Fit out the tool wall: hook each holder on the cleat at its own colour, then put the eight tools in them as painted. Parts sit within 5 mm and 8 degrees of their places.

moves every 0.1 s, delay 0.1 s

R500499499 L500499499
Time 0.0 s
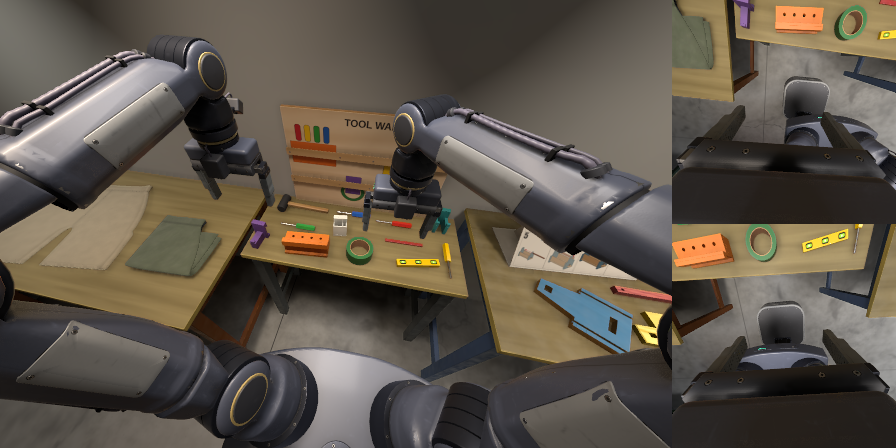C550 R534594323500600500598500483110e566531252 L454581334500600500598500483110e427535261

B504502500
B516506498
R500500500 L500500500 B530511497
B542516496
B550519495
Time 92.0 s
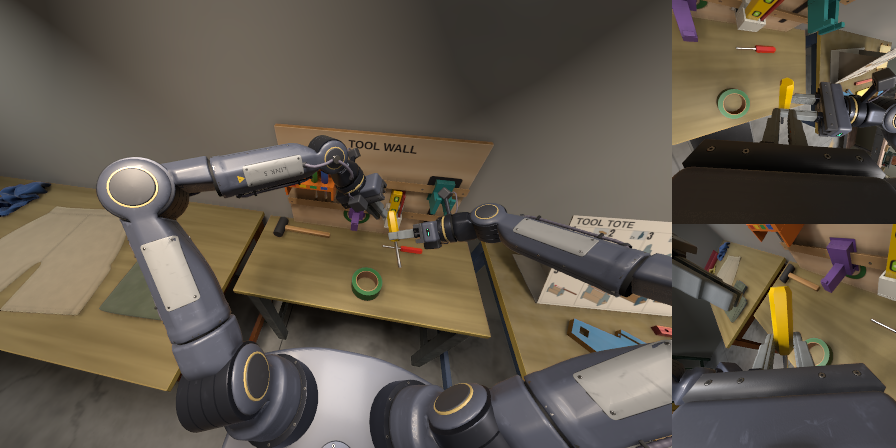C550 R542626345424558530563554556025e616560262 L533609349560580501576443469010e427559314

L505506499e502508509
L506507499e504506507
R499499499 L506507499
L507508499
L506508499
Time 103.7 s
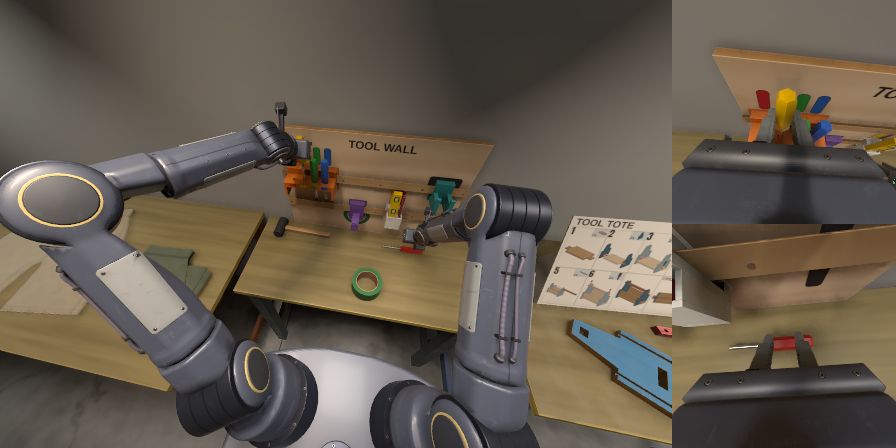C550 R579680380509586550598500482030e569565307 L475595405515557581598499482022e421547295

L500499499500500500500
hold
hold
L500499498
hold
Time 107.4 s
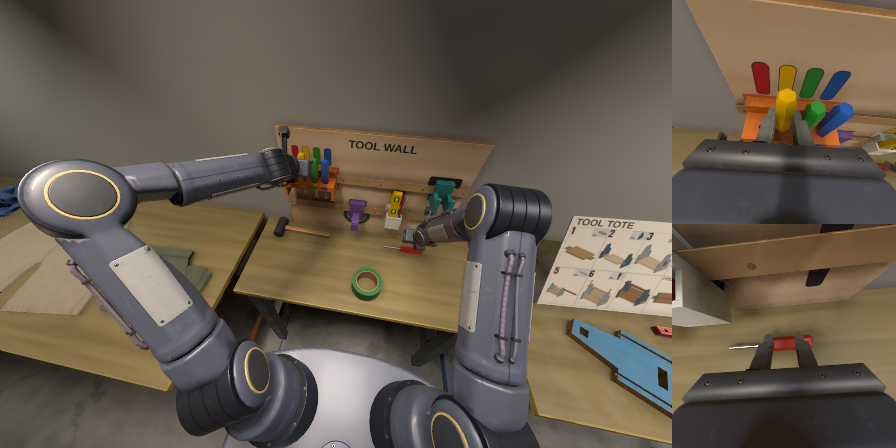C550 R579680380509586550598500482030e569565307 L475610405515557581598499482022e421550299

L500505499
L500502499
hold
hold
hold
L500499498500500500510
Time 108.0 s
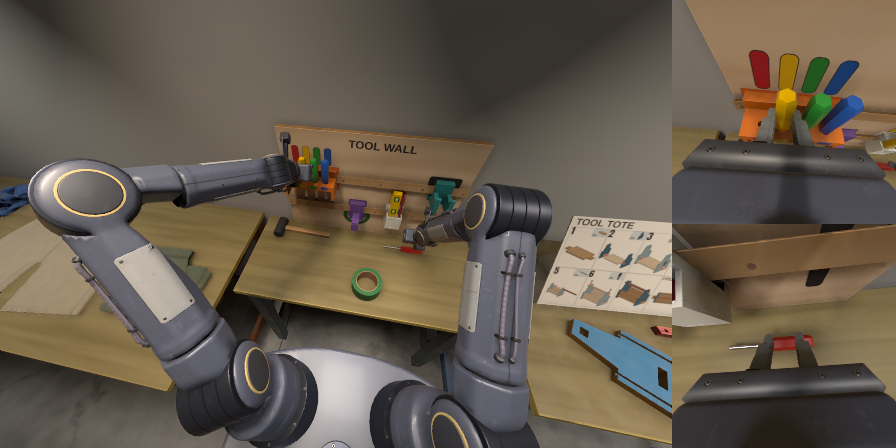C550 R579680380509586550598500482030e569565307 L475613405515557581598499482022e421551300

L500499498500500500504
R500500500
R500503501 L500498498
R501508503 L500496495
R502513505 L499494490
R502516506 L498491483
R501515505 L496488474500499500500
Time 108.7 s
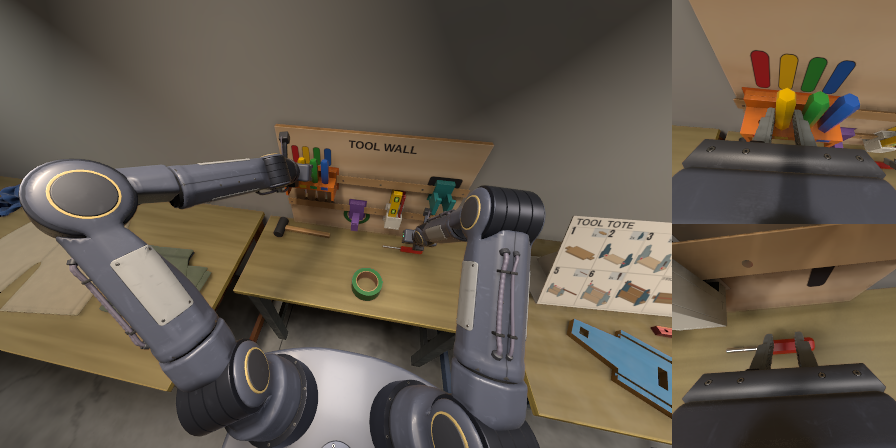C550 R580684382509586550598500482030e569568309 L475612403515557581598499482026e421549298

R501512503500500500500 L497492468498496498500
R500508501 L501501465495491496500
R500505499 L507513469491486494500
R500503497 L514525475487480492500
R500502494 L518533479484476490500
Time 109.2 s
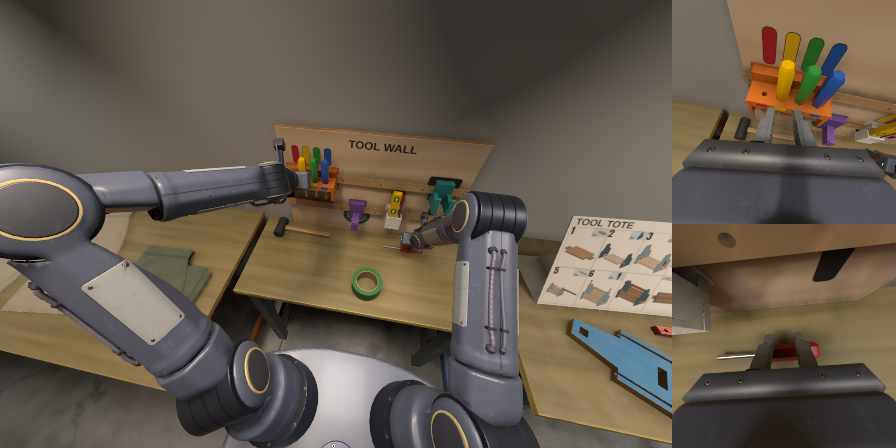C550 R580690384509586549598500482030e569573312 L475612388508562578600493495026e423543288

R499501491 L519535481484475489500
R497500485 L519535481484474489500
R496499480 L520536481484474489500e516519538
R496499477 L520535481484475490500
R496499476 L521536480484474489500
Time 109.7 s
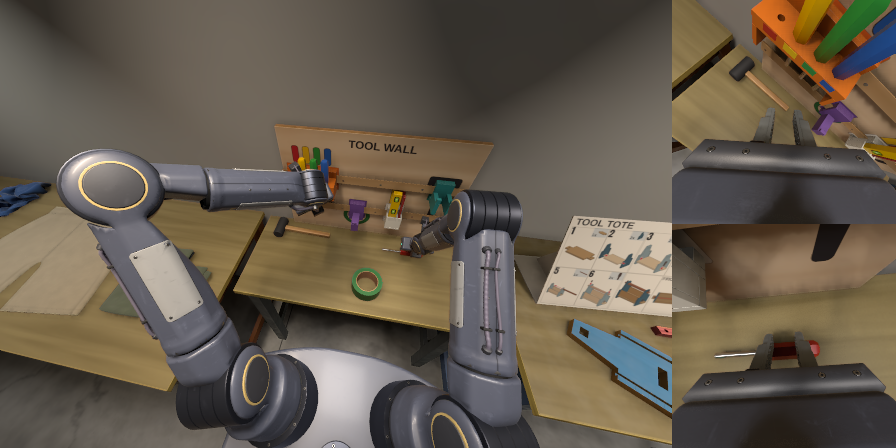C550 R579691378509586549598500482030e565571312 L485631377491583556587480545026e430550305

R496500475 L522535480484474489500
R496500475 L522535480484474489500
R496500477 L522534481484475489500
R496500479 L523533481484475489500
R497498485 L522530482486476490500
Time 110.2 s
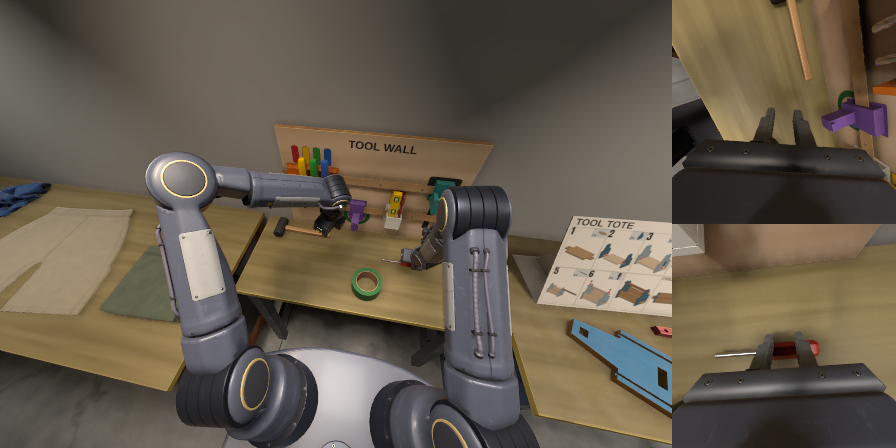C550 R577691365509586550598500482030e558567310 L496650367490597522550486585026e439561321

R499495491 L519525485488480491500
R499489496 L513518489491486494500
R499480498 L507510493495492496500
R499478498 L503503496
R500482498 L501500498500499499500
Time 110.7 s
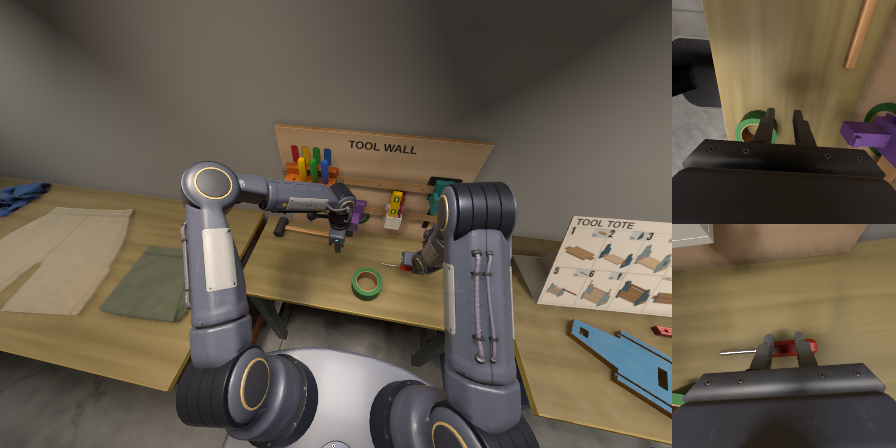C550 R576686360509586550598500482030e557562306 L505663360499600500519500598026e442570328

R500489499
R500495499
hold
hold
hold
R499498496499500500500 L503500499500500500516
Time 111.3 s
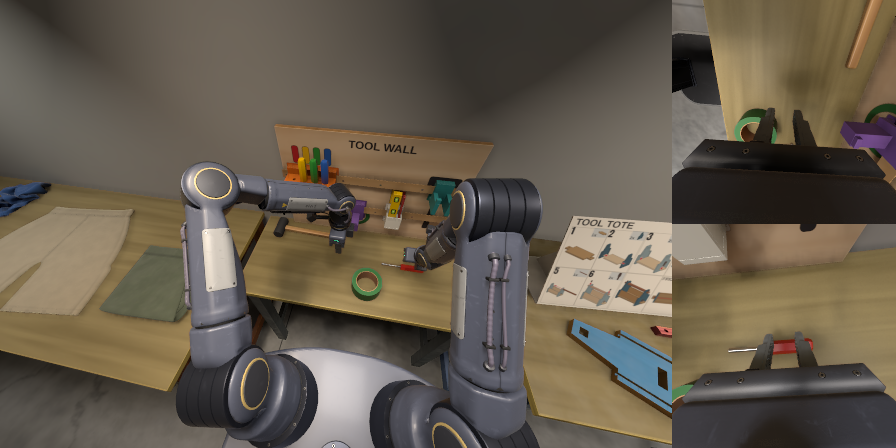C550 R576681360509586549598500482030e558558302 L505663360500600500518500598026e442570328

R498496491498499499500 L509501499
R497490480496497499500 L524504498
R496484468493496498500 L539506497
R494478455490495498500 L554509496
R492475447488494497500 L563510496
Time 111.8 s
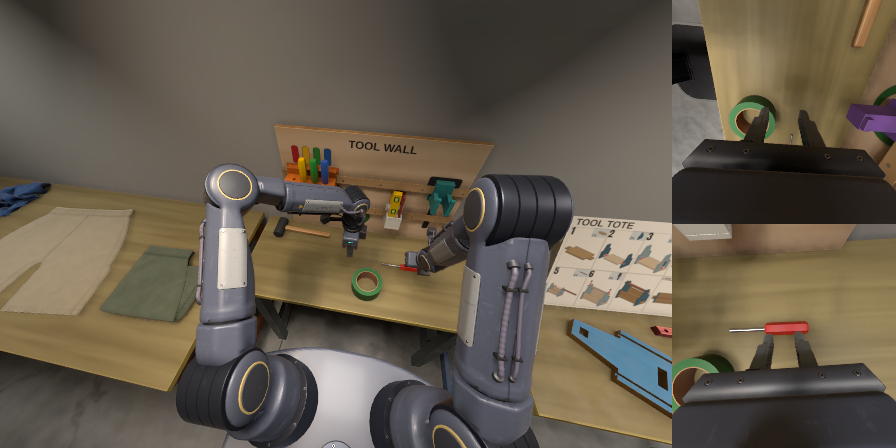C550 R574677352509589544599497485030e559552297 L516665359500600500518500598042e450573331

R492473442487493497500 L569512496
R492472442486493497500e520474450 L569512496501501500500
R492472442486493497500e522478448 L569512496
R492473444487494497500e520483449 L567512497
R492477452489495497500 L560513497
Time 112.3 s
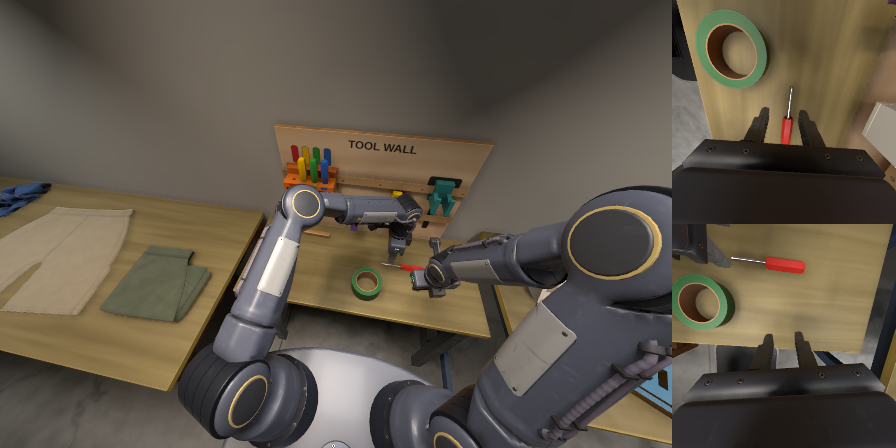C550 R569661319510597521599490501030e567537271 L555672357499600500519501598042e482587333

R494480460490495498500 L552515497
R496487474493497499500 L535515498
R497494488497499499500 L518513499
R497497495 L507509501
L502504501
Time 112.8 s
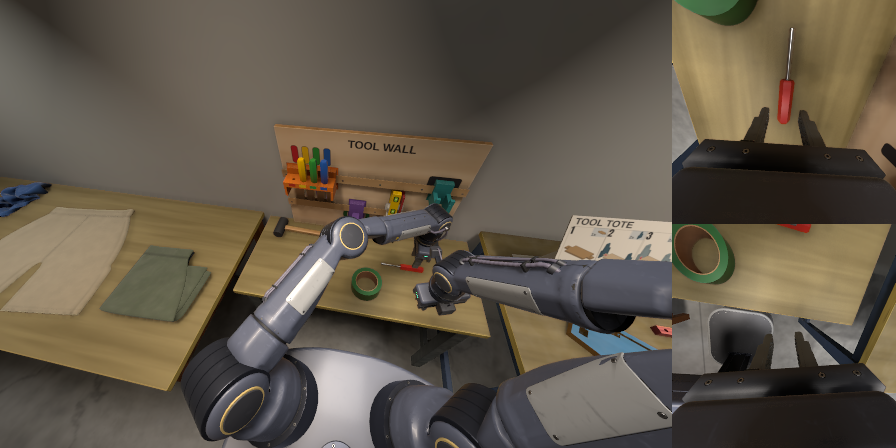C550 R567654305512599510599487508030e573533254 L575680356499600500519500598042e506603324

L500501500
hold
hold
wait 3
R498499500 L497499500
hold
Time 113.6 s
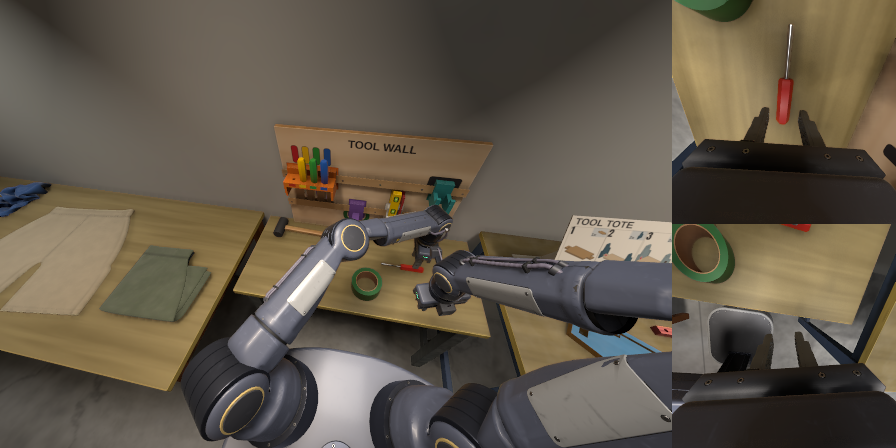C550 R567653304512599510599487508030e574533253 L576681357500600500519500598042e507604324

hold
hold
L499502499
L499508499
L499519500
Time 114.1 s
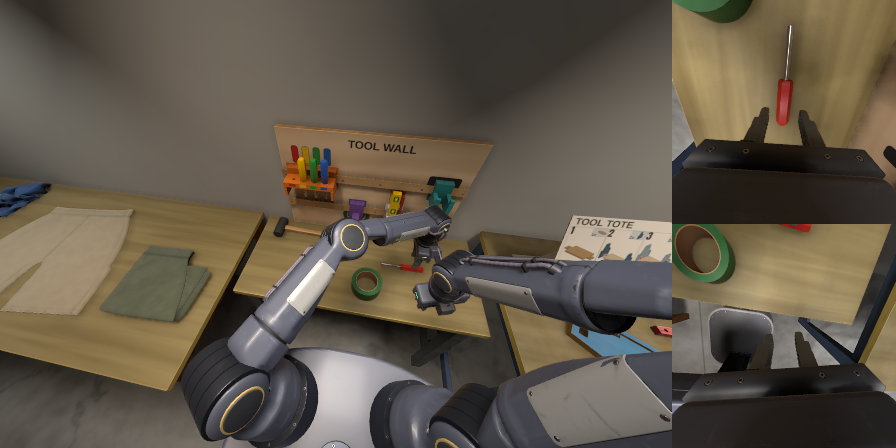C550 R567653305512599510599487508030e573533253 L575682357500600500519500598042e506604324

L498527500500499500500
L498527500
L499521499
L499513499
L499505499
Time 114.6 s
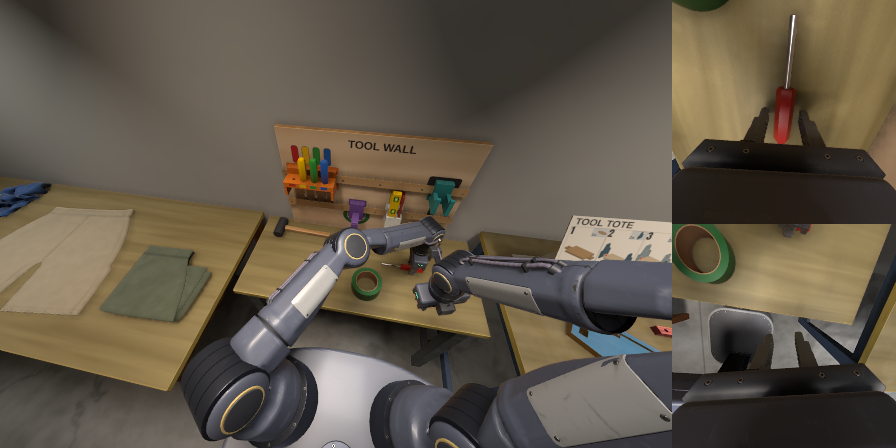C550 R567653305512599510599487508030e573533253 L575694357500600500518500598042e508612324

hold
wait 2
L499499500500500500460
L499499499500500500460
L499499499500500500460
hold
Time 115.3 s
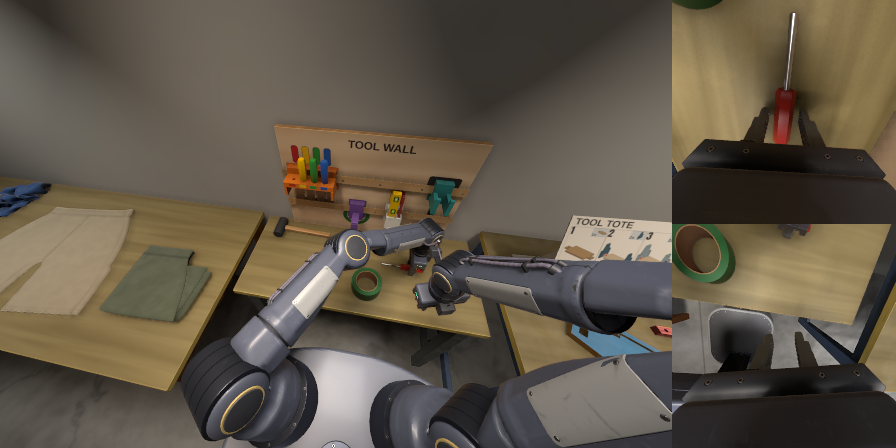C550 R567653305512599510599487508030e573533253 L575695357500600500518500598042e508613324

L499499499500500500468
hold
hold
L499497499
L498492500500500499500
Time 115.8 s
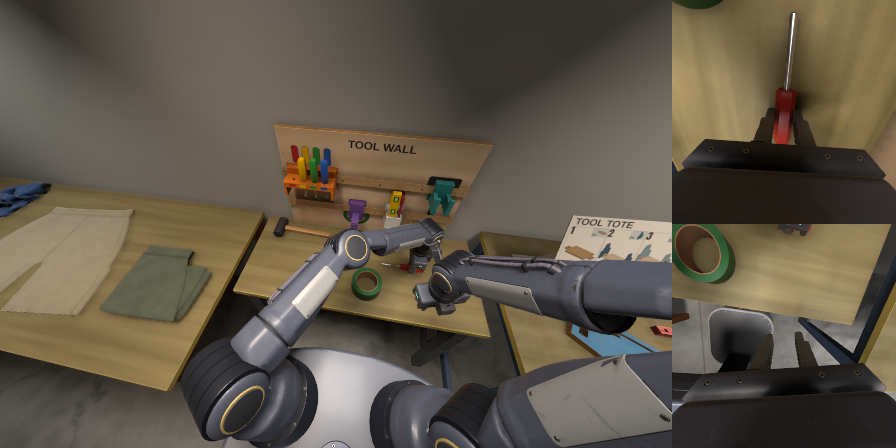C550 R567653305512599510599487508030e573533253 L575695357500600500518500598025e508613324

L496484501
L490475503502498496500
L480466506503495492500
L468460510504493487500
L460458512505492483500e429448519
